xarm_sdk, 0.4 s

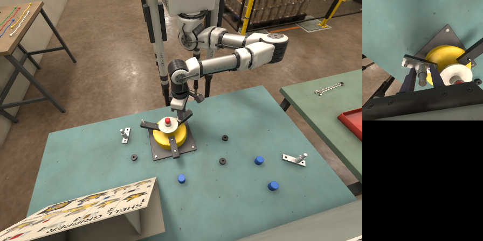R 550 -138 107, 1 1 -100, 87 -50 1, 34. Base. Camera 998 -224 679, -58 10 -81, 24 97 -5
arm.set_servo_cartesian([550.0, -138.3, 107.1, 179.5, -0.7, 60.0])
arm.set_gripper_position(264)
base.move(0.0, 0.0, 0.0)

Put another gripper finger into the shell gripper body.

arm.set_servo_cartesian([563.1, -120.0, 166.8, 179.5, -0.7, 60.0])
base.move(-0.1, -0.1, 0.0)
